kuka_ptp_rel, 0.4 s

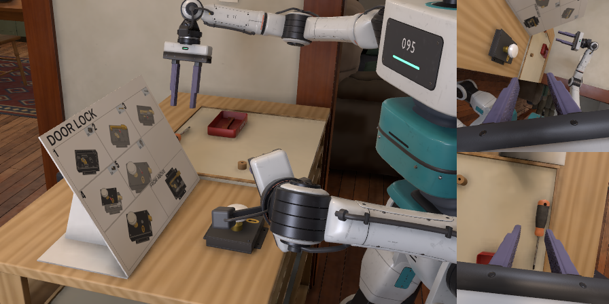R joints 66 64 -50 59 -93 94 -70, 517 -519 133, 13 24 -96, 89 -46 1, 46. L joints 53 58 -51 85 138 -79 -152, 464 172 216, -10 -93 -36, 27 -38 89, 54. Torso joints 383. Base. Camera 673 896 610, -18 -90 -40, -98 19 2

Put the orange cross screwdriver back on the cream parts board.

R: PTP_REL {A1 1.98, A2 3.48, A3 1.45, A4 7.63, A5 1.77, A6 4.38, A7 5.41}
